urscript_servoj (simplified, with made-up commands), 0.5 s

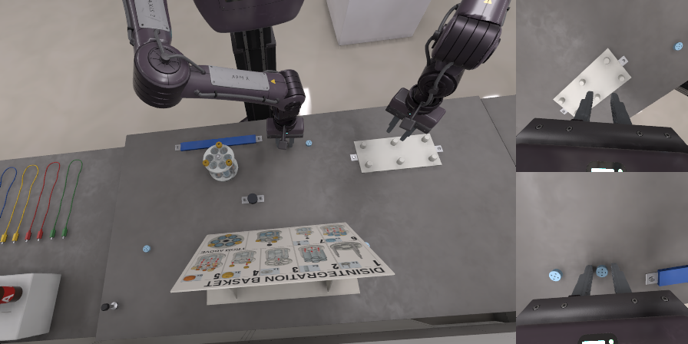R joints 81 -1 -120 95 -61 -12 15, 319 45 16, 0 0 -100, -17 -99 0, 32. L joints 112 67 -128 111 -71 2 -99, 421 338 156, 0 0 -100, -77 -64 0, 30. Torso joints 816. Base. Camera 746 -42 790, -40 -2 -92, 14 99 -9
right: servoj([1.4104, -0.0186, -2.0956, 1.6633, -1.0640, -0.2097, 0.2690])
right: rq_move(182)
left: servoj([1.9630, 1.1664, -2.2388, 1.9365, -1.2308, 0.0294, -1.7283])
left: rq_move(186)
set_torso([0.816])
set_base([0.000, 0.000, 0.0000])

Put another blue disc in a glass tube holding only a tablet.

right: servoj([1.4102, -0.0191, -2.0952, 1.6604, -1.0638, -0.2086, 0.2674])
right: rq_move(214)
set_base([0.000, 0.000, 0.0002])
